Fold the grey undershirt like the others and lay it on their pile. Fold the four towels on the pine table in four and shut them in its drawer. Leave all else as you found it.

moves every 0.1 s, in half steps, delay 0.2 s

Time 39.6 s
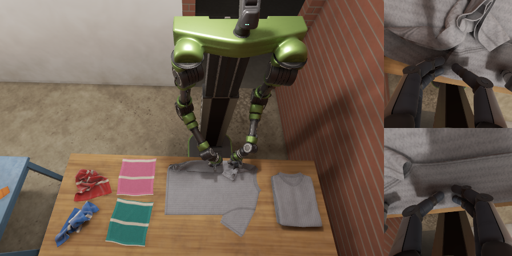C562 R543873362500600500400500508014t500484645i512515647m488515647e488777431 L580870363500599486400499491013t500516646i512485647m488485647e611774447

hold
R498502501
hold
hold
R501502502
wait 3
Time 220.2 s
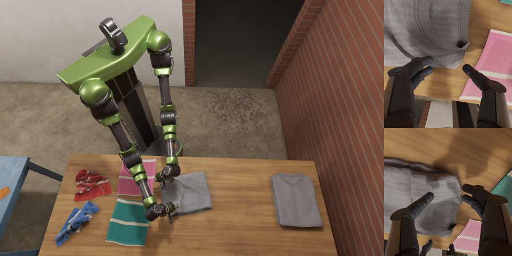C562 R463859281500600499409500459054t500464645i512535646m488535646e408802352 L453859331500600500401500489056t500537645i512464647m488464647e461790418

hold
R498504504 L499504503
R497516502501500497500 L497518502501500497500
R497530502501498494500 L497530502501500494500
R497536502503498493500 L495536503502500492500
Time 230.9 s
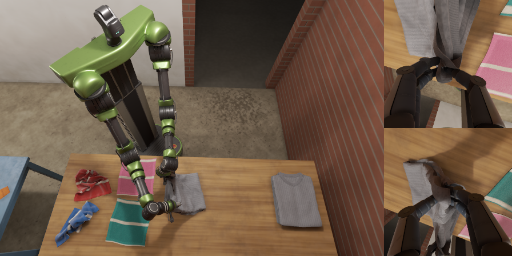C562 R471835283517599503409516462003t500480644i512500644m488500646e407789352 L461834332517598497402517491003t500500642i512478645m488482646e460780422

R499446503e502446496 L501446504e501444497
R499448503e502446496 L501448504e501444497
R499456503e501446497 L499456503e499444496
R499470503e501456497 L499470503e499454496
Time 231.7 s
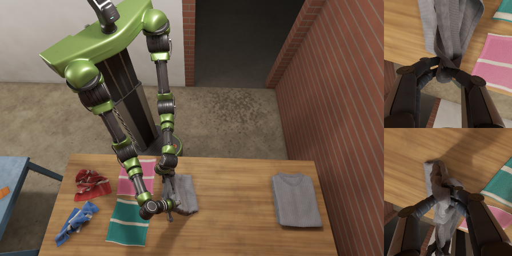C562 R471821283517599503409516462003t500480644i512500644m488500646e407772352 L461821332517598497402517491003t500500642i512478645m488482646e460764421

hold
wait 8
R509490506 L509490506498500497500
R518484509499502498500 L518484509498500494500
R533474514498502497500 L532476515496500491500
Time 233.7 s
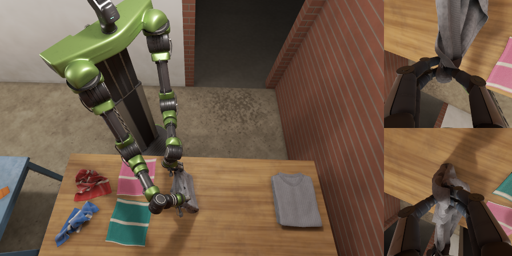C562 R488810288523597501410521463003t500480644i512500644m488500646e412771354 L478810337533594491406532490003t500500642i512478646m488481646e463768427

R563446522497500492500 L563448522494500480500
R563446522496500491500 L563446522494498480500
R561446522496502491500 L563446522494498480500
R561446522496502491500 L561444522495496482500
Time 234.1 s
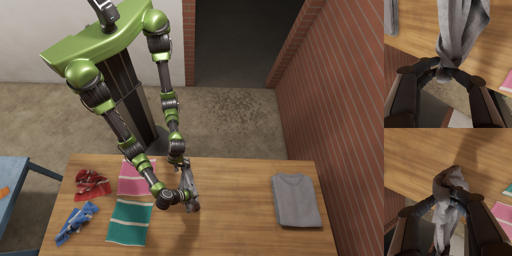C562 R499801291527596499410524463003t500480644i512500644m488500646e417770354 L489801340543589487410542488003t500500641i512478646m488481646e464770430

R561442522496502491500 L561444522497496481500
R562440521496502491500 L561444522497496481500
R560440520499502491500 L560444520497496481500
R560442520499502491500 L560442520497496481500
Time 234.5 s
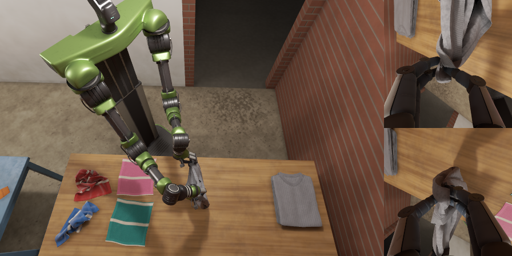C562 R510792294531595497411528463003t500480644i512500644m488500645e422767354 L500792343553584486415551485003t500499641i512478646m488481646e466770431

R557442520497500492500 L557442520497494481500
R553446517496500491500 L554446519496496483500
R547450516497500492500 L546452517497496485500
R536458514498502494500 L536460514497498488500
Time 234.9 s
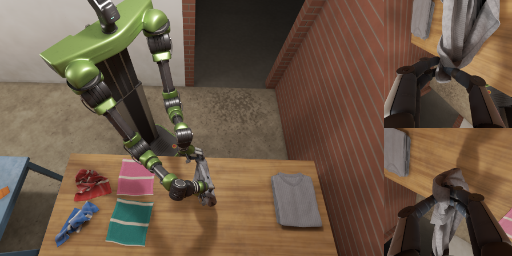C562 R520782297536593495412532464003t500480644i512500644m488500645e427764353 L511782346562577486422560482003t500499641i512478646m488481646e469770431

R528466513498502494500 L527468511498498489500
R516478509 L517480508
L509490506499498496500
L501496504
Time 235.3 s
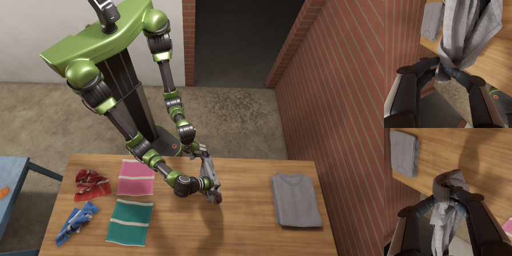C562 R526776299539592494413534464003t500480644i512500644m488499645e431761352 L517776347567572485426565480002t500499641i512478646m488481646e470769430

hold
hold
hold
hold
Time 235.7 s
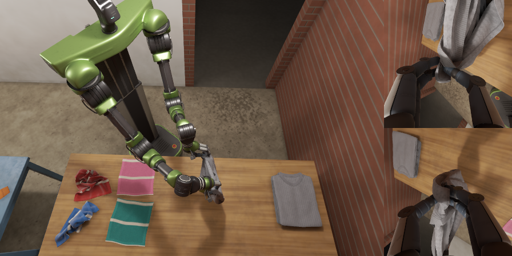C562 R527775299540592494414535464003t500480644i512500644m488499645e431761353 L518775348568571485427565480002t500499641i512478646m488481646e470769430

hold
hold
hold
hold
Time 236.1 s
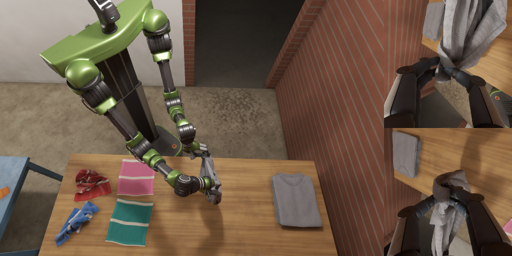C562 R527775299540592494414535464003t500480644i512500644m488499645e431761353 L518775348568571485427566480002t500499641i512478646m488481646e470769430

hold
hold
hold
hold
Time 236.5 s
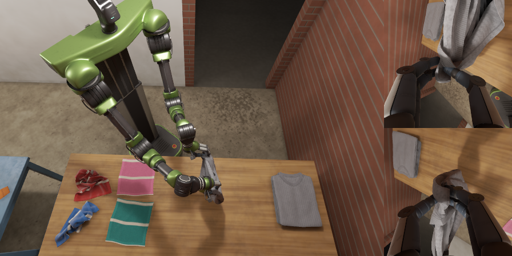C562 R527775299540592494414535464003t500480644i512500644m488499645e431761353 L518775348568571485427566480002t500499641i512478646m488481646e470769430

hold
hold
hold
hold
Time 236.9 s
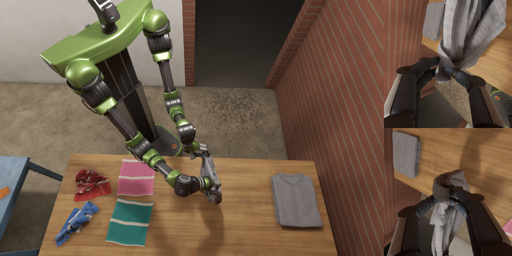C562 R527775299540592494414535464003t500480644i512500644m488499645e431761353 L518775348568571485427566480002t500499641i512478646m488481646e470769430

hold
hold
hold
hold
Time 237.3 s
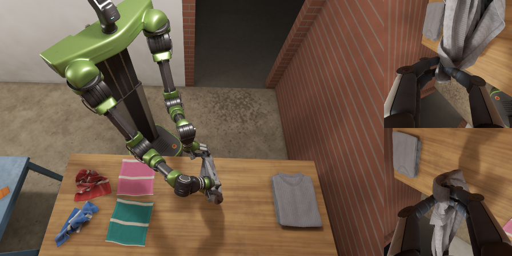C562 R527775299540592494414535464003t500480644i512500644m488499645e431761353 L518775348568571485427566480002t500499641i512478646m488481646e470769430

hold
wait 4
B501502499
B502505498
R501498504 B504509495
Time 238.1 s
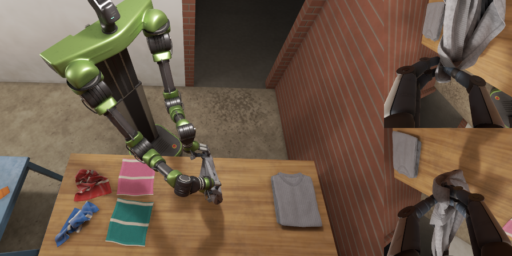C562 R527775299540592494414535464003t500480644i512500644m488499645e431761353 L518775348568571485427566480002t500499641i512478646m488481646e470769430

B506514493
B508518491
B509522490
B511526488
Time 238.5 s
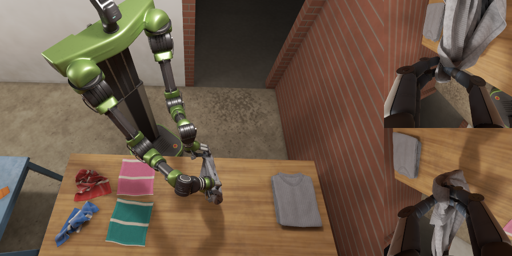C562 R528775299540592493413535465003t500480644i512500644m488499645e434761354 L519775348568571485427566481002t500499641i512478646m488481646e474769431

B513531485
B515534483
B516537482
B517541480
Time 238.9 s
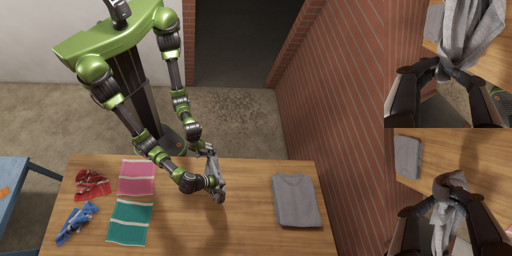C562 R533775300539592492412535468003t500480644i512500644m488499645e440761358 L526775349568571482426566483002t500499641i512478646m488481646e483769434

B519545478
B521548477
B523551475
B524554474
